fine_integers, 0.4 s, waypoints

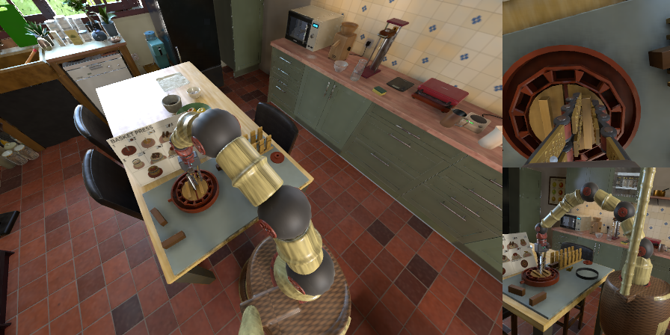R 603 285 87, -10 -1 -99, 9 -100 0, 13. Base. Camera 47 172 911, 53 -19 -82, -33 -94 0
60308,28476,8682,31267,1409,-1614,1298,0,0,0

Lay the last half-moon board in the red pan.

60310,28421,8524,31268,1548,-1599,2315,-3,10,0
